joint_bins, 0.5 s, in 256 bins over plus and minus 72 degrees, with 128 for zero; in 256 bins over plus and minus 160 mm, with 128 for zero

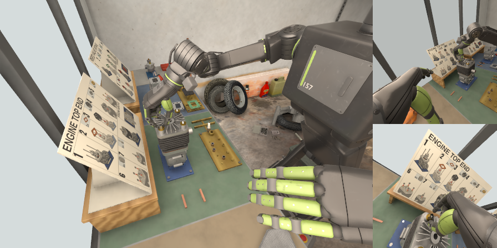R joints 70 25 -54 95 39 -99 55, 576 -118 266, 0 0 -100, 99 -11 0, 11, tips 14 28 124, 15 66 125, 6 44 71, -10 41 63, -22 39 56. L joints 81 87 -64 123 112 -47 15, 411 231 358, 4 -51 -86, -88 38 -27, 96, tips 8 30 114, 22 -117 119, 4 -118 124, -14 -119 117, -38 -123 85. Torso joints 459. Base. Camera 610 320 623, -20 -73 -65, -95 30 -4

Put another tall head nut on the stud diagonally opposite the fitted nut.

127 137 136 150 144 123 116 27 129 129 128 128 128 128 128 128 130 128 128 128 127 128 130 128 128 128 128 128 128 128 255 128 128 128 128 128 128 128 128 128 128 128 128 128 128 128 128 128 128 128
